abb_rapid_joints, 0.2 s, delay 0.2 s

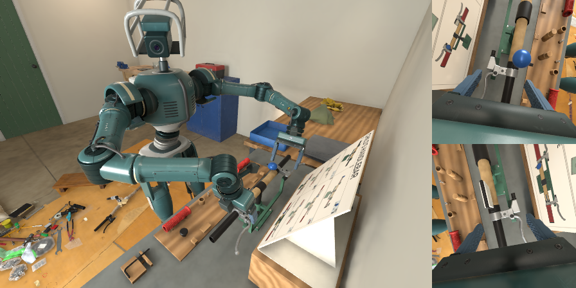R joints 81 40 -82 78 -81 76 -53, 552 -168 181, 3 36 -93, 100 -1 3, 92. L joints 82 42 -86 78 -75 73 -58, 551 174 178, 2 -43 -90, -100 0 -2, 92. Torso joints 464. Base. Camera 768 -539 656, -56 67 -49, 77 64 0
T_ROB_R: MoveAbsJ [80.9,39.9,-82.3,78.5,-81.4,76.3,-53.5], vmax, fine, tool0;
T_ROB_R: g_MoveTo 91.9;
T_ROB_L: MoveAbsJ [81.9,41.9,-85.7,77.6,-74.8,72.5,-58.0], vmax, fine, tool0;
T_ROB_L: g_MoveTo 91.9;
Set_torso [463.7];
Set_base [0.0,0.0,0.0];

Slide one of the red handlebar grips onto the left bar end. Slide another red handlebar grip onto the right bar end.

T_ROB_R: MoveAbsJ [74.0,57.3,-77.3,94.6,-72.9,70.8,-58.0], vmax, fine, tool0;
T_ROB_R: g_MoveTo 39.6;
T_ROB_L: MoveAbsJ [76.9,59.0,-82.7,93.0,-66.4,67.7,-63.3], vmax, fine, tool0;
T_ROB_L: g_MoveTo 42.2;
